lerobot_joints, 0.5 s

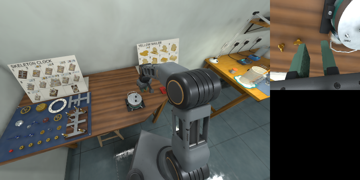R joints -33 26 100 0 54 -18, 448 256 96, 0 1 -100, -78 63 0, 24. Torso joints 472. Base. Head 17 52. Camera 12 188 643, 59 18 -79, 29 -96 0
{"j1.pos": -33.2, "j2.pos": 26.1, "j3.pos": 99.8, "j4.pos": 0.5, "j5.pos": 53.8, "j6.pos": -18.0, "grip.pos": 25, "t1.pos": 472.5, "forward.pos": 0.0, "left.pos": 0.0, "turn_left.pos": 0.0, "pan.pos": 17.0, "tilt.pos": 52.1}

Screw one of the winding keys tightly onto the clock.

{"j1.pos": -29.2, "j2.pos": 34.9, "j3.pos": 92.7, "j4.pos": 0.4, "j5.pos": 52.0, "j6.pos": -85.9, "grip.pos": 25, "t1.pos": 472.5, "forward.pos": 0.0, "left.pos": 0.0, "turn_left.pos": 0.0, "pan.pos": 17.0, "tilt.pos": 52.1}
